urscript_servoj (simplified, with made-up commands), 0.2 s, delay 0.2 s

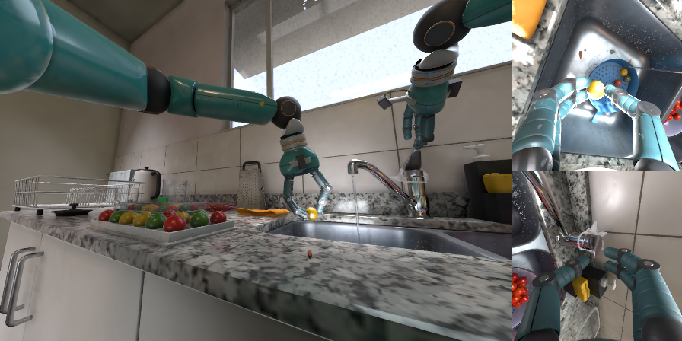R joints 137 59 -81 90 62 -73 67, 717 -111 372, 82 0 -57, 57 -1 82, 21, tips 0 -20 145, 12 19 147, -12 19 147. L joints 138 67 -97 100 -79 67 -5, 589 128 198, 28 -14 -95, 38 -89 24, 20, tips 0 19 145, 12 -17 145, -12 -19 146. Torso joints 349. Base. Head 29 -9. Camera 165 41 227, 86 48 15, 49 -87 0
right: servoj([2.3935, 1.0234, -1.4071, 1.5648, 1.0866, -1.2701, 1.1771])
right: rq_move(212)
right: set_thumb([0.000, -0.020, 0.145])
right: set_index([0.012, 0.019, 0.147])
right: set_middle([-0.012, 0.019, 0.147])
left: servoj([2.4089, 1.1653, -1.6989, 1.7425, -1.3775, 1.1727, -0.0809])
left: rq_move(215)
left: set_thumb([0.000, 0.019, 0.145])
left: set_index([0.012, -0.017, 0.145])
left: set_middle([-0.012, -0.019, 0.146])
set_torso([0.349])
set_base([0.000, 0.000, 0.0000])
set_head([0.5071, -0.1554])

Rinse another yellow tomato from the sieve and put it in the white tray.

right: rq_move(211)
right: set_index([0.012, 0.018, 0.146])
right: set_middle([-0.012, 0.018, 0.146])
left: servoj([2.4816, 1.3633, -1.6638, 1.8568, -1.2514, 1.3793, -0.1395])
left: rq_move(244)
left: set_thumb([0.000, 0.013, 0.143])
left: set_index([0.012, -0.016, 0.145])
left: set_middle([-0.012, -0.013, 0.145])
